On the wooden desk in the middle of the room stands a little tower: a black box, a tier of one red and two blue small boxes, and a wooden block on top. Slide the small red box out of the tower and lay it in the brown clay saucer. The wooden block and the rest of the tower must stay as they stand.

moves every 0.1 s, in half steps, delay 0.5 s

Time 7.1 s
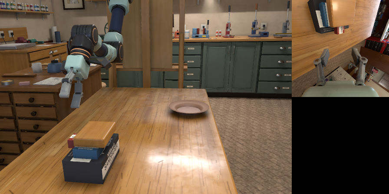C518 R443556420490574434489433426066e460536530

hold
hold
R499516485
R500534470502500499500
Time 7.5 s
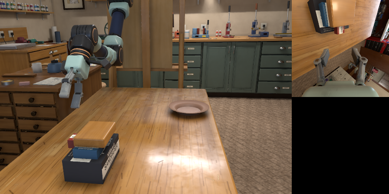C518 R443556420490575434489433426066e460539529

R500546458
R499554454502500499500
R499544462503498501500
R499532473503498501500
R499516485
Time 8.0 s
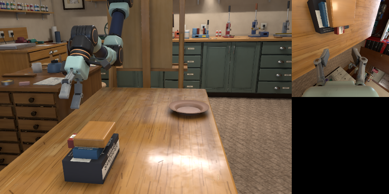C518 R443558419490575434489434426066e460539528

R500506494
hold
hold
hold
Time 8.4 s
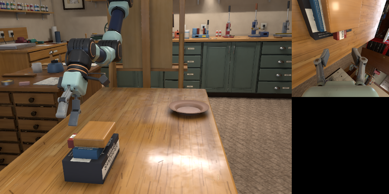C518 R443568409490576436489435425066e460532522

hold
hold
R503512490
R506524481499502498500
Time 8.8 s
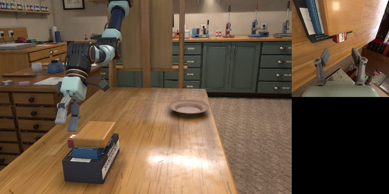C518 R443570407490576436489436424066e459530520

R508528476
R508528476
R512522479
R514514485502500499494
R512508492
R508502497500500500500
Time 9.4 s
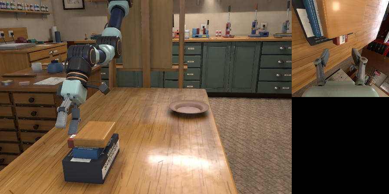C518 R444573405490576436489436424066e460528518

hold
hold
hold
R499500498500500500473
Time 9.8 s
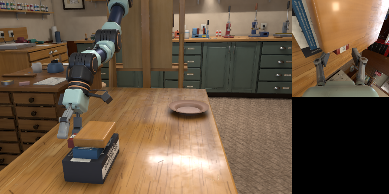C518 R446578401491577437488436424064e460521513

hold
R500500500
hold
hold
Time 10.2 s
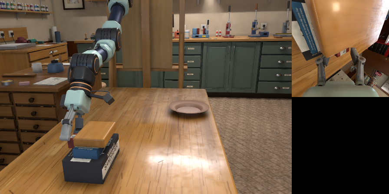C518 R447578400491577437488436424060e461520512

hold
hold
hold
hold
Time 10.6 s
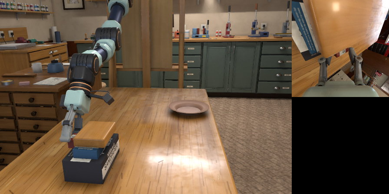C518 R447578400490577437488436424047e461520512

R500498500501500504500
R498498501501500508500
R492498501
R484500503
R476500504
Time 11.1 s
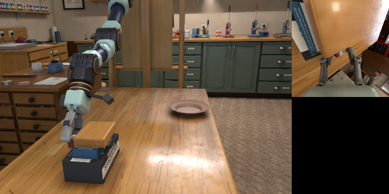C518 R447578400490577437488436424046e461520512

R476502504
R472502504
R466500506
R464500506
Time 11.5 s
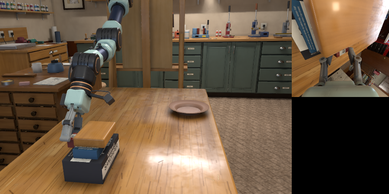C518 R446578400488577437490436424046e461520512

R468498505
R472492504
R475488502
hold
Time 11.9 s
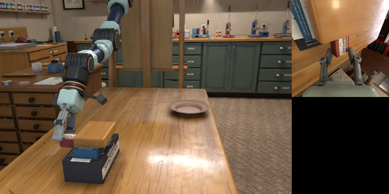C518 R440578401488577437490436424046e458521513

R496496499
hold
hold
R500494519500498500500
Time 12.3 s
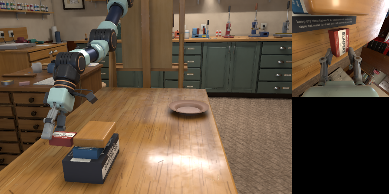C518 R433577403488577437490436424046e455521513

R503486544501496502500
R504482571501492504500
R506476585502490506500
R518478593504488505500
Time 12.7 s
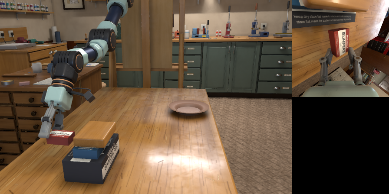C518 R432576403488577437490436424046e454521514

R533482594504488505500
R551488586504488505500
R568496578504486505500
R581502567504486505500
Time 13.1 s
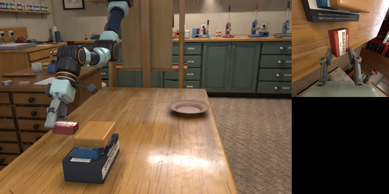C518 R433572414489577437495436423046e455533523

R588506558504488505500
R591508555504488505500
R593510554503488503500
R591508553503488503500
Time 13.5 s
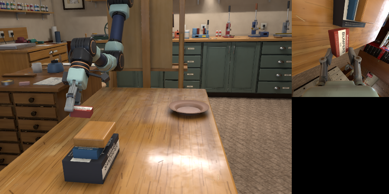C518 R442568434491577437505437422046e459547540

R591508553503488503500
R596508555504488505500
R593510554504488505500
R593508554501488504500
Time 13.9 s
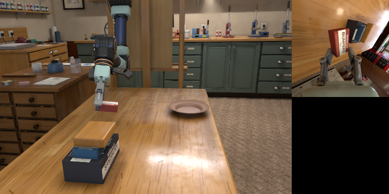C518 R461569447494578438515439422046e467554552

R591508555501488504500
R591508555504488505500
R591508553504488505500
R591508555503486503500
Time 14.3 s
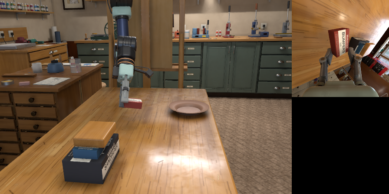C518 R481571459496579439524442422046e472557562

R591508555503486503500
R591510553503488503500
R591510553503488503500
R588514552503488503500
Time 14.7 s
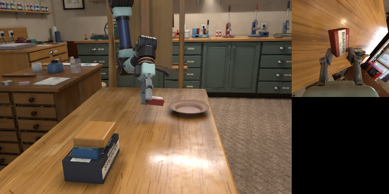C518 R501572471498580440533444424046e475559569

R579518549503490503500
R562516538503492503500
R540512524503494501500
R520506510
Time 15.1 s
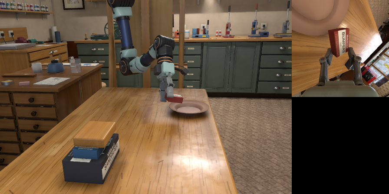C518 R521574483501581441542446427046e479559572

R508502504500498500500
R503502501
hold
hold
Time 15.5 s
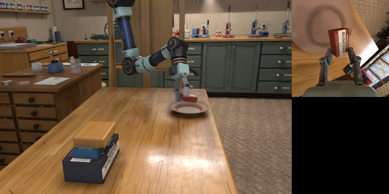C518 R537578492502582443548449429046e483558573

hold
R501512502
R501526502
R501532502
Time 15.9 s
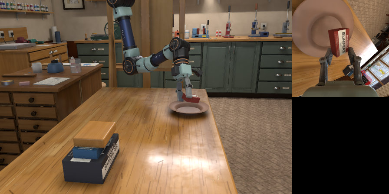C518 R538578493503582443549449429046e484558573

R503528501
R501522502
R500514500
R500510500
hold
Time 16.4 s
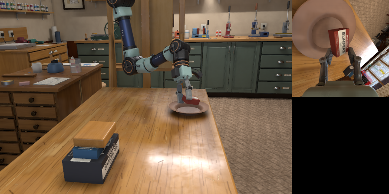C518 R538581493502582443549449429046e483559574

hold
R500500500
hold
hold
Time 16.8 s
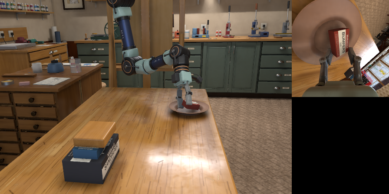C518 R539586493502582443549449429046e482559575

R500500500500500500513
hold
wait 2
R499498503
R499486509
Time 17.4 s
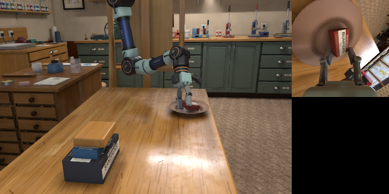C518 R539587493503582443549449429046e482559575

R500472517500500500537
R498456520
R498442518
R500432511
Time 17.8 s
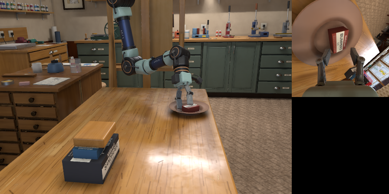C518 R539587493503582443549449429059e482559575

R501432504
R502448499
R501464497
R500482500
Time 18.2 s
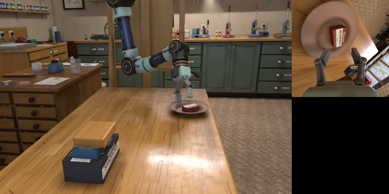C518 R538579497503582443549449429070e481559576

hold
R500500500
hold
hold
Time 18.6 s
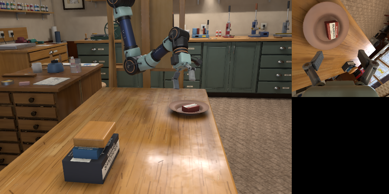C518 R538567498503582443549449429096e485558573

hold
hold
hold
hold
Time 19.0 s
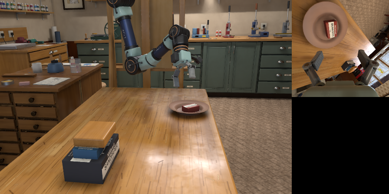C518 R538565498503582443549449429096e486558572

hold
hold
hold
hold
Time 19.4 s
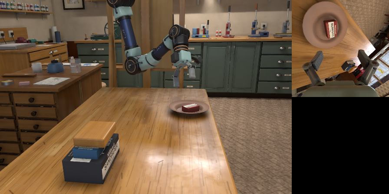C518 R538565498503582443549449429096e486558572

hold
hold
hold
hold
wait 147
done
